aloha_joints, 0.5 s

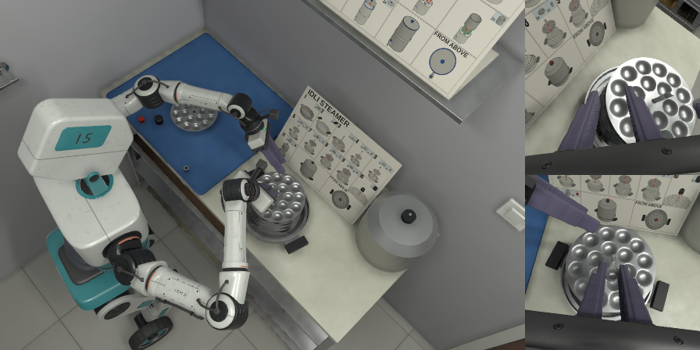R joints 131 60 -104 116 -88 77 48, 506 -246 1077, 57 8 -82, 15 -99 0, 18. L joints 101 -2 -85 52 -75 62 19, 603 -170 1036, 25 -59 -77, -62 -71 34, 38. Torso joints 289. Base. Camera 55 -707 2394, 31 35 -88, 82 -57 6
[1.770, -0.033, -1.479, 0.909, -1.316, 1.079, 0.330, 0.30, 2.284, 1.055, -1.809, 2.031, -1.542, 1.347, 0.838, 0.14, 0.289, 0.000, 0.000, 0.000]

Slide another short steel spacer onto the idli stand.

[1.770, -0.033, -1.479, 0.909, -1.317, 1.079, 0.331, 0.30, 2.225, 0.985, -1.814, 1.924, -1.567, 1.303, 0.804, 0.00, 0.289, 0.000, 0.000, 0.000]
